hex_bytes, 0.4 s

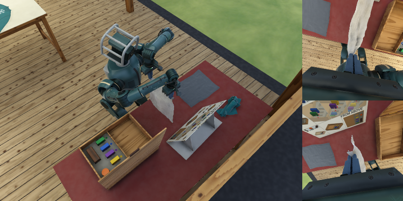R 89 1140 814, 1 100 1, -77 1 -64, 2. L -43 1118 966, 1 100 1, -76 1 -65, 2. Base. Camera 1485, -3 82 57, 100 3 0

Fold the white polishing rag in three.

800800800800800800FFB800800800800800800FFF800800800
